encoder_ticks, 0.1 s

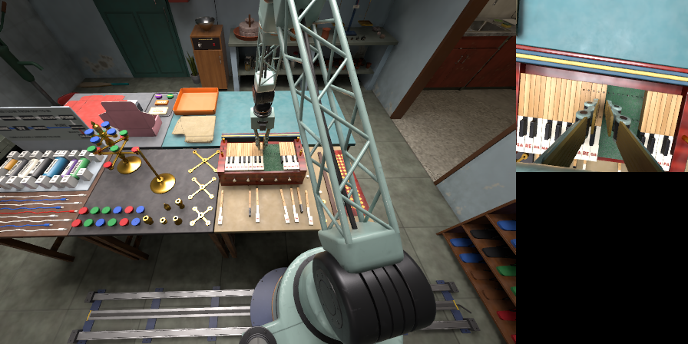R joints 4 56 103 0 21 11, 806 -57 173, 0 0 -100, -26 -97 0, 17. Torso joints 341. Base. Camera 50 189 1000, 56 -17 -81, -28 -96 0
2096,2687,3215,2049,2288,2171,17,341,0,0,2048

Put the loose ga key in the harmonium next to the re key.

2096,2687,3215,2049,2289,2171,22,341,0,0,2048
